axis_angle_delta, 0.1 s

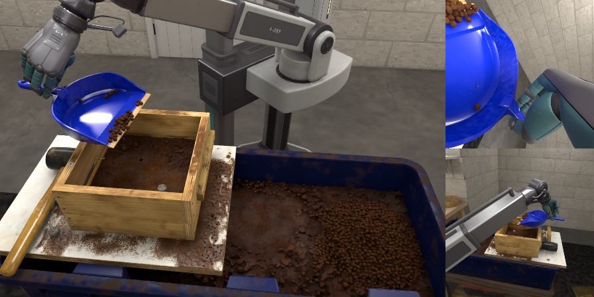R 20 -772 358, -39 -28 -88, 61 -79 -1, 16, tips 14 31 122, 17 62 122, 4 62 123, -12 53 118, -28 59 108. Camera 745 -896 781, -57 46 -68, 63 78 -1

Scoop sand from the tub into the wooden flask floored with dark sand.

position: 0.8 0.5 1.4; rotation: -0.53 0.85 0.00 8.7; gripper: 0.1; thumb: 0.4 3.2 -1.6; index: 0.2 -2.1 -0.7; middle: 0.1 -0.9 -0.4; ring: 0.1 -0.1 -0.1; little: 0.0 0.1 0.0
